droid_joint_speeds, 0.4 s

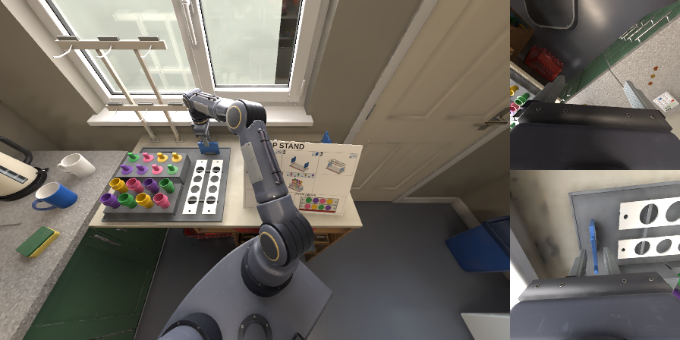R joints 12 56 11 47 -29 78 -46, 639 -324 100, 0 0 -100, -71 70 0, 30. L joints 28 1 2 81 -18 89 -28, 343 464 322, 0 0 -100, 0 100 0, 110. Torso joints 581. Base. Head -45 53. Camera 26 -52 687, 43 -43 -80, -70 -71 0

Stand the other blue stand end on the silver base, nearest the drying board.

[0.03, 0.06, -0.02, 0.05, -0.01, -0.12, 0.01, 0.73, 0.00, 0.00, 0.00, 0.00, 0.00, 0.00, 0.00, 0.00, 0.000, -0.001, -0.001, 0.000, 0.00, 0.00]
